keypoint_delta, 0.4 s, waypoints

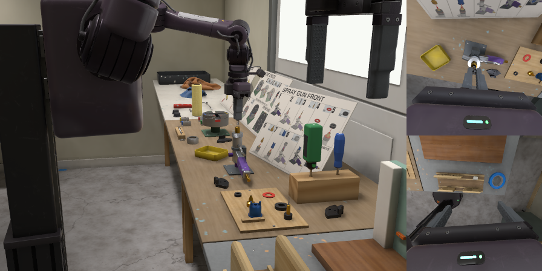R 163 63 489, 0 100 0, 29 0 -96, 110. L 117 306 1416, 0 100 0, 29 0 -96, 8. Base. Camera 505, 0 26 97, 100 1 0

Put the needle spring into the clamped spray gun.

R500500499500500501500500501 L501509500498500503501500495 B500500500
